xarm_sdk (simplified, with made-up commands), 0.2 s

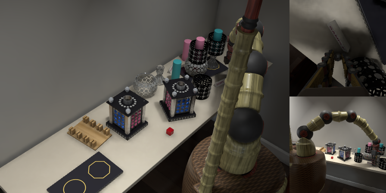R 583 -515 792, -5 -10 -99, 91 -41 0, 21. Base. Camera -546 820 2056, 63 -42 -65, -52 -85 5
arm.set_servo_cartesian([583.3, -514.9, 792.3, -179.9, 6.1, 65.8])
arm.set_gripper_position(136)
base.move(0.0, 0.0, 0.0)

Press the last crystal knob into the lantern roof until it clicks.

arm.set_servo_cartesian([583.3, -514.7, 792.1, -179.8, 6.1, 65.8])
arm.set_gripper_position(0)
base.move(-0.1, -0.1, 0.0)
